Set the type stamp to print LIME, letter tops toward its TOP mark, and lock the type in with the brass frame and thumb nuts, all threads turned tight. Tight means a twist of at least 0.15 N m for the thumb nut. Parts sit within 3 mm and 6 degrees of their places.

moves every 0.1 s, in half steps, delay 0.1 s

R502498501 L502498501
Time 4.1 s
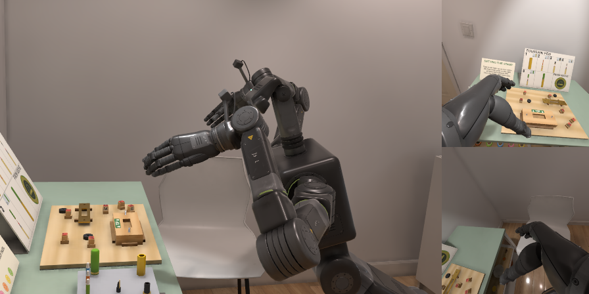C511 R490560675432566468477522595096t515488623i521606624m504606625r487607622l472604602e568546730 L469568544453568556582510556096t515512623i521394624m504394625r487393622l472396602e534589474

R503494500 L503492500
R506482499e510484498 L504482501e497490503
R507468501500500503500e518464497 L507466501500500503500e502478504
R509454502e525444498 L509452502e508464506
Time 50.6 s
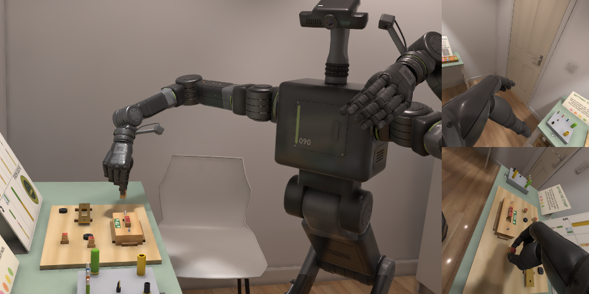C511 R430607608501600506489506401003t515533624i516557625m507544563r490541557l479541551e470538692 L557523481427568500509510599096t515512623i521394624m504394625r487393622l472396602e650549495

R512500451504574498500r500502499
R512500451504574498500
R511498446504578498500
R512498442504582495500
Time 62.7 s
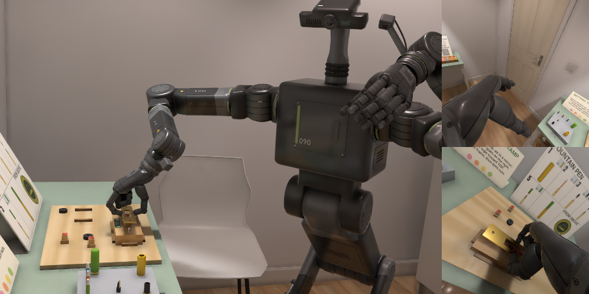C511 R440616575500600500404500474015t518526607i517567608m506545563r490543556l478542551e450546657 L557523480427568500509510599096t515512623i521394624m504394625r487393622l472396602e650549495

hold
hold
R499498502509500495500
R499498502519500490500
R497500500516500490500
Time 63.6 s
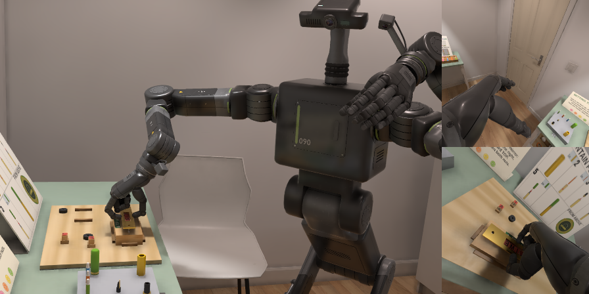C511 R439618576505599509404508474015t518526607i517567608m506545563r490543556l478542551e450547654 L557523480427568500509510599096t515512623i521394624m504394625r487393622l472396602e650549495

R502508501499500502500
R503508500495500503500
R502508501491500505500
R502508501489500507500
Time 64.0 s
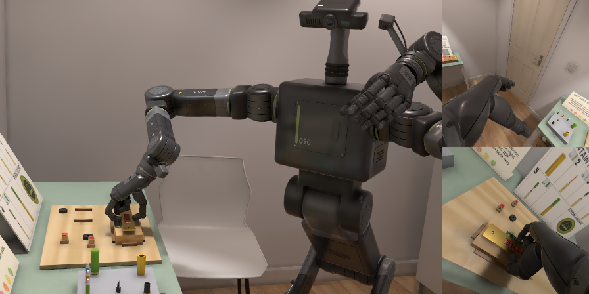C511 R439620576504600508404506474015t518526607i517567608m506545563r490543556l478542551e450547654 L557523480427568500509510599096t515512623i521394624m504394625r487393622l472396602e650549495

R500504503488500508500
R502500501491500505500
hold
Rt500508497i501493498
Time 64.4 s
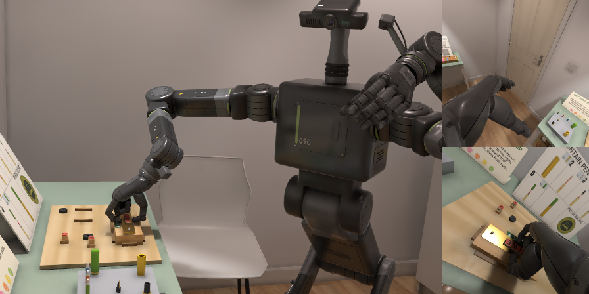C511 R439621575500600501404500474015t518526607i518567607m506545563r490543556l478542551e450548656 L557523480427568500509510599096t515512623i521394624m504394625r487393622l472396602e650549495

hold
hold
Rt500504499i500496499
Rt501500500i500499500
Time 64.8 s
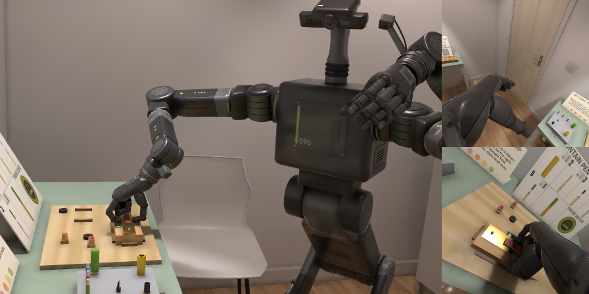C511 R439621575500600500404500474015t517526607i517567608m506545563r490543556l478542551e450548657 L557523480427568500509510599096t515512623i521394624m504394625r487393622l472396602e650549495

Rt500499500i500501500
Rt500498500i500501500
Rt499497500i500502499
Rt500496500i500504500m500500501
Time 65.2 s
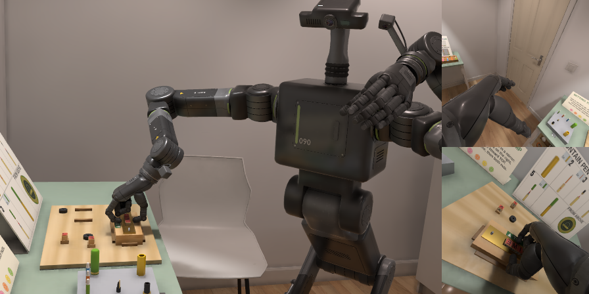C511 R439621575500600500404500474017t517525607i517568608m506545563r490543556l478542551e450548657 L557523480427568500509510599096t515512623i521394624m504394625r487393622l472396602e650549495

Rt499494500i499506500m500499505r500498504l500499504
Rt499496500i499505500m500499506r500499503l500499503
Rm500500506r500498506l501498506
Ri500502500m500500506r500499504l500499503
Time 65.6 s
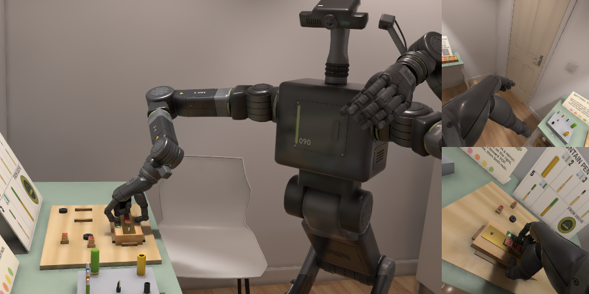C511 R439621575500600500404500474025t516519607i516574608m506544567r490542559l478541554e450548657 L557523480427568500509510599096t515512623i521394624m504394625r487393622l472396602e650549495

R500490500m500500505r500500504l500500503
R500476500r500500502l500500502
R500456500r500500502
R502438501m500500501r500500502
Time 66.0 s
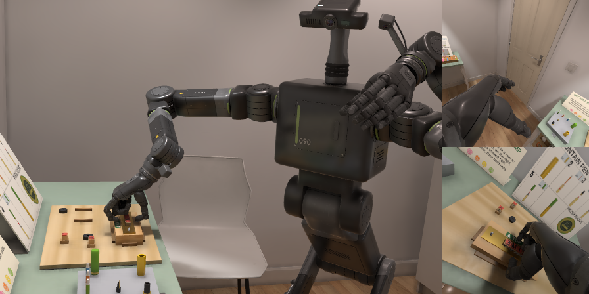C511 R439620575500600500404500474026t516518607i516576608m506544573r490541564l478540558e450547657 L557523480427568500509510599096t515512623i521394624m504394625r487393622l472396602e650549495

R502438501r500500502l501500501
R502454501r500499501
R500474500r500499501
hold
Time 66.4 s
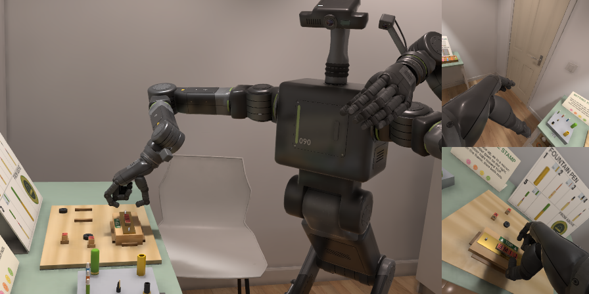C511 R439609576500600500404500474026t516518607i516576608m506544574r490541566l479539559e451545659 L557523480427568500509510599096t515512623i521394624m504394625r487393622l472396602e650549495

hold
hold
hold
Rt501498503i500503505m500500504
Rt502491512i501512514m499504522
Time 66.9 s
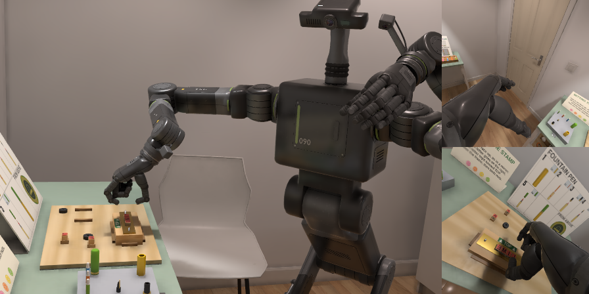C511 R439608575500600500404500474026t516518607i516576608m506544574r490540566l479539559e451544659 L557523480427568500509510599096t515512623i521394624m504394625r487393622l472396602e650549495

Rt501481517i502523516m498526543
Rt497474511i504524509m500551543
Rt499481504i506512503m501555525
Rt499489499i505505499m502533506
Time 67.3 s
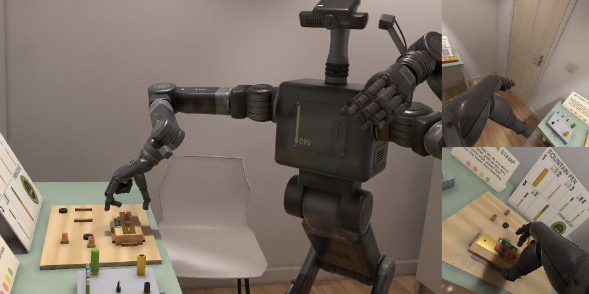C511 R439608575500600500404500474082t516495624i519604625m505581624r490540566l479539559e451545659 L557523480427568500509510599096t515512623i521394624m504394625r487393622l472396602e650549495

Rm501516500
Rt499498500
Ri501504499
R496498505500498500500t499510502i501499500m500495500
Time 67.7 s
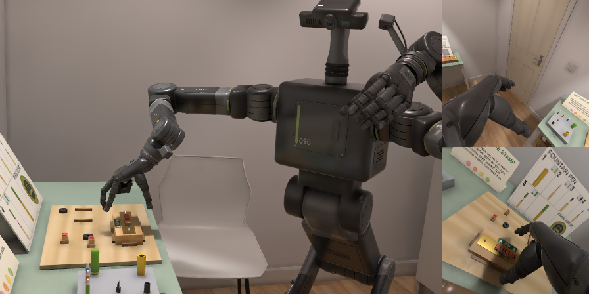C511 R439608575500600500404500474096t515488623i523602626m506606625r490540566l479539559e451545659 L557523480427568500509510599096t515512623i521394624m504394625r487393622l472396602e650549495

R479494513500492500500t500516502i501493500m500489500
R456492528500482500500t500515501i500490500m500488500
R425494547500466500500t500510500i500493499m500488500
R405498559500452500500t500509499i500492499m500488500
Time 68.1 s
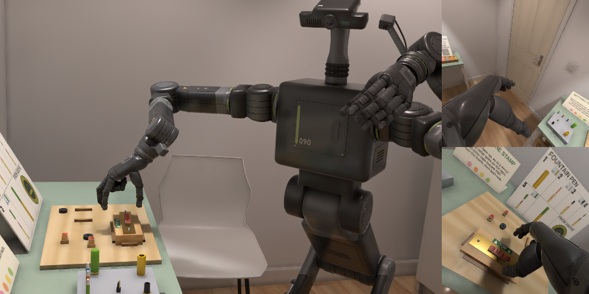C511 R434607579500600500406501466074t515504625i524593626m506594625r490540566l479539559e452544663 L557523480427568500509510599096t515512623i521394624m504394625r487393622l472396602e650549495

R402498562500444500500t500512500i500490500m500488500
R408498558499440502500t500512500i500489500m500488500
R414498554497442500500t500510500i500488500m500488500
R419498547497448500500t500502500i500490500m500495500
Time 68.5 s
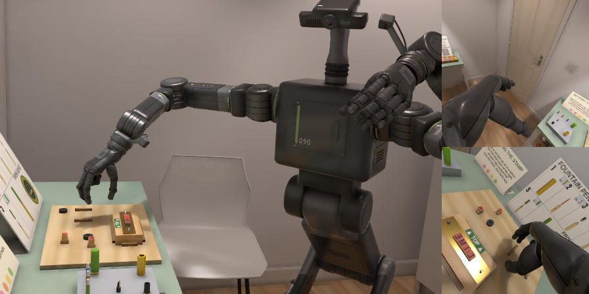C511 R416608590501600501425501434048t515517625i524581626m506579626r490540566l479539559e459541677 L557523481427568500509510599096t515512623i521394624m504394625r487393622l472396602e650549495

R423496546499450502500t500502500i500495500m500496500
R427498544500452503500t500500499i500499500
R425500547499452502500t500506499i500498499m500495499r500500498l500500499
R419504547500452500500t500501500i500498500m500499500r500501500l500499500
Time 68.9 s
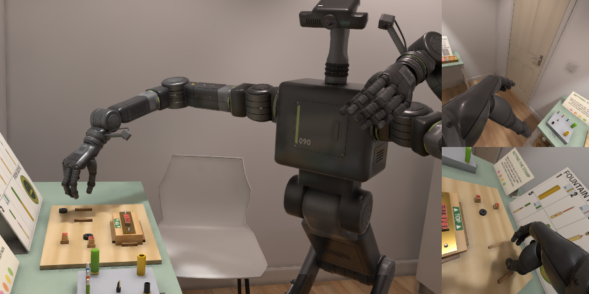C511 R400608599500600501450501414038t515520624i524574626m506573625r490540566l479539559e459540678 L557523480427568500509510599096t515512623i521394624m504394625r487393622l472396602e650549495

R426514543499456502500t500505500i500496500m500498500r500500499
R443532531499464502500t500499500i500500501m500501500r500500501l500500501e473514444
R468544520499476502500t500499500i500501500m500501500
R487540510
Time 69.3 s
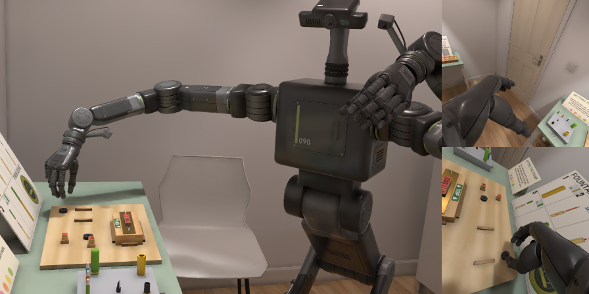C511 R387612606501600500474500403033t515523624i524571626m506571625r490540566l479539559e455543669 L557523481427568500509510599096t515512623i521394624m504394625r487393622l472396602e650549495

R499532504502496501500
hold
hold
hold
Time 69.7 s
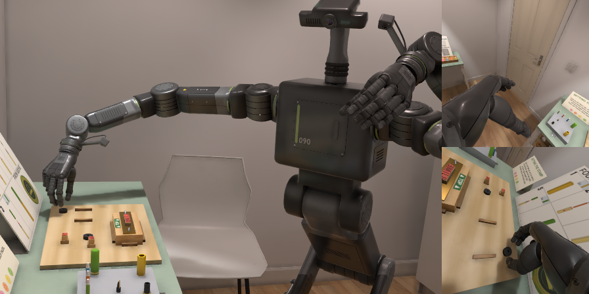C511 R386618607500600500477500403035t515522624i524572625m506572625r490540566l479539560e453545665 L557523480427568500509510599096t515512623i521394624m504394625r487393622l472396602e650549495

hold
hold
hold
R503496497
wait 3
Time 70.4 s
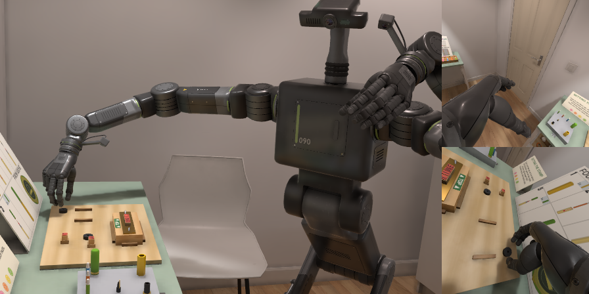C511 R386617606500600500477500403035t515522624i524572625m506572625r490540566l479539560e453545665 L557523480427568500509510599096t515512623i521394624m504394625r487393622l472396602e650548495

R501512498
R503526497
R503530500
R500520500
R502512501
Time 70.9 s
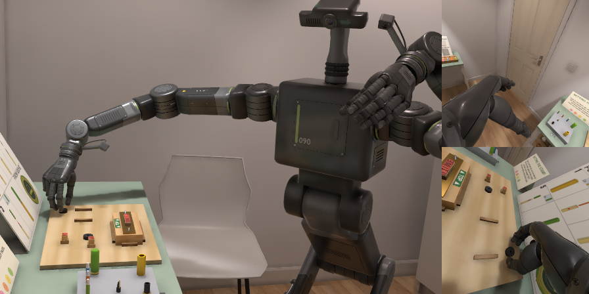C511 R386622606500600500477500403035t515522624i524572625m506572625r490540566l479539560e453547664 L557523480427568500509510599096t515512623i521394624m504394625r487393622l472396602e650549495

R503508497t500502500i500497500m500497500
Rt500504500i500495500m500495500
Ri500495500m500495500
Rt500504500i500495500m500495500
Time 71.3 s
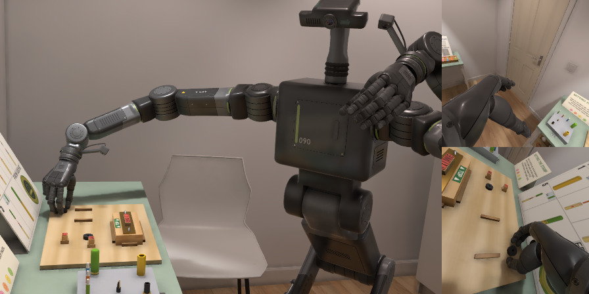C511 R386624606500600500477500403031t515523624i524570625m506569625r490540566l479539560e452547663 L557523480427568500509510599096t515512623i521394624m504394625r487393622l472396602e650548495

Rt500503500i500494500m500495500
Rt500503500i500494500m500495500
Rt500503500i500494500m500495500
Rt500504501i500493500m500495500
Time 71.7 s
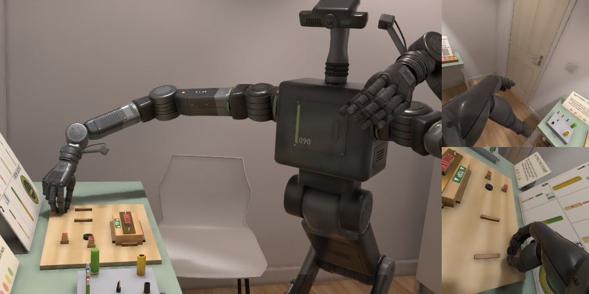C511 R386624606500600500477500403021t515527624i524565626m506563625r490540566l479539560e452547663 L557523480427568500509510599096t515512623i521394624m504394625r487393622l472396602e650548495

Rt500499500i500493499m500500499
Rt500502499i499497499m500498499
Rt500507498i499497498m500496498r500500499l500500499
Rt501511498i499496499m500495499r500500497l501500497
